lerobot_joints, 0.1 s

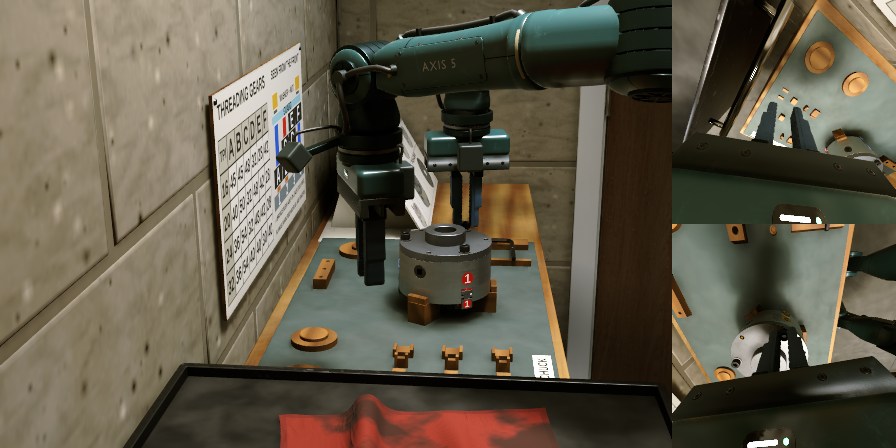R joints 84 23 -84 99 86 -95 156, 436 -47 129, 0 -1 -100, -98 -17 0, 12. L joints 112 44 -118 84 107 -80 55, 527 280 168, 0 0 -100, 36 -93 0, 21. Torso joints 426. Base. Camera 406 1196 505, 16 -94 -30, -99 -16 -3
{"right_j1.pos": 84.5, "right_j2.pos": 22.8, "right_j3.pos": -84.2, "right_j4.pos": 98.9, "right_j5.pos": 85.6, "right_j6.pos": -94.9, "right_j7.pos": 155.6, "right_grip.pos": 11, "left_j1.pos": 112.2, "left_j2.pos": 43.8, "left_j3.pos": -117.9, "left_j4.pos": 83.7, "left_j5.pos": 107.2, "left_j6.pos": -80.4, "left_j7.pos": 55.3, "left_grip.pos": 19, "t1.pos": 426.5, "forward.pos": 0.0, "left.pos": 0.0, "turn_left.pos": 0.0}

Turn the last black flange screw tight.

{"right_j1.pos": 84.1, "right_j2.pos": 22.7, "right_j3.pos": -83.7, "right_j4.pos": 98.9, "right_j5.pos": 85.2, "right_j6.pos": -95.4, "right_j7.pos": 167.3, "right_grip.pos": 24, "left_j1.pos": 112.2, "left_j2.pos": 43.8, "left_j3.pos": -117.9, "left_j4.pos": 83.6, "left_j5.pos": 107.2, "left_j6.pos": -80.3, "left_j7.pos": 55.3, "left_grip.pos": 19, "t1.pos": 426.4, "forward.pos": -0.1, "left.pos": 0.1, "turn_left.pos": 0.0}
